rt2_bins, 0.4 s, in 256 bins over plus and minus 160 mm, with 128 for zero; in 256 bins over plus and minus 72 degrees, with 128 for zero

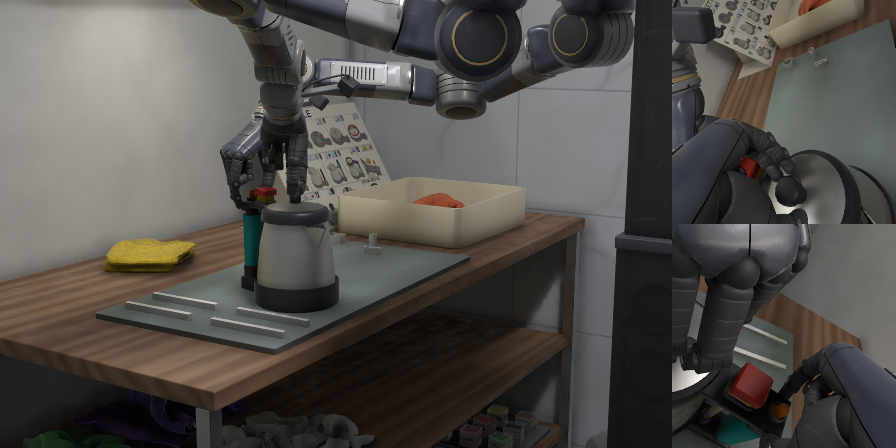R 598 0 166, 0 -1 -100, 28 96 -1, 20, tips 16 22 124, 16 71 125, 6 45 63, -10 43 56, -22 41 51. L 478 35 201, 1 0 -100, -54 84 0, 33, tips 15 -23 124, 23 -71 126, 6 -71 126, -10 -40 66, -21 -39 60. Base. Camera -445 1311 456, 54 -82 -20, -83 -55 -1

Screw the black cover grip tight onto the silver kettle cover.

0 128 128 128 128 128 128 242 128 128 128 128 128 128 128 128 128 128 128 128 128 128 128 127 127 128 128 128 176 165 128 128 128 128 128 128 128 128 128 128 128 128 128 128 128 128 128 128
